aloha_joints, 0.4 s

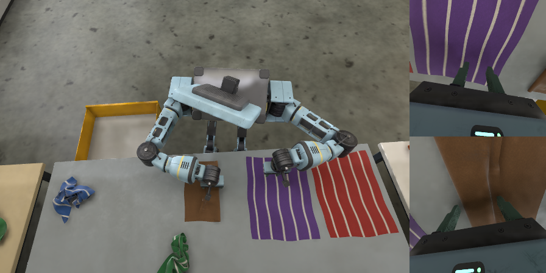R joints 124 23 -89 105 90 -91 76, 475 -58 826, -1 0 -100, 9 -100 0, 84. L joints 129 55 -78 127 102 -101 79, 411 232 909, -1 0 -100, 11 -99 0, 39. Torso joints 296. Base. Camera 767 -11 2000, -44 -9 -89, -10 99 -5
[2.245, 0.966, -1.366, 2.209, 1.778, -1.766, 1.378, 0.36, 2.163, 0.408, -1.559, 1.824, 1.579, -1.586, 1.324, 0.76, 0.296, 0.000, 0.000, 0.000]

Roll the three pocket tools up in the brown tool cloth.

[2.243, 0.967, -1.365, 2.210, 1.778, -1.765, 1.379, 0.36, 2.143, 0.408, -1.570, 1.826, 1.557, -1.572, 1.326, 0.76, 0.297, 0.000, 0.000, 0.000]
